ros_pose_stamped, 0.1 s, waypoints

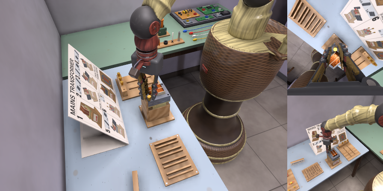R 574 248 182, 0 -1 -100, 78 -62 0, 24. Base. Camera 669 705 680, -11 -67 -73, -97 22 -6
pose: {position: {x: 0.5741, y: 0.2475, z: 0.1819}, orientation: {x: 0.901, y: 0.434, z: -0.003, w: 0.002}}
gripper: {position: 0.0242}
base: {forward: 0.0000, left: 0.0000, turn_left: 0.000}

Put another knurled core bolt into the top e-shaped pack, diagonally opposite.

pose: {position: {x: 0.5741, y: 0.2475, z: 0.1833}, orientation: {x: 0.901, y: 0.434, z: -0.003, w: 0.002}}
gripper: {position: 0.0258}
base: {forward: 0.0001, left: -0.0001, turn_left: 0.000}
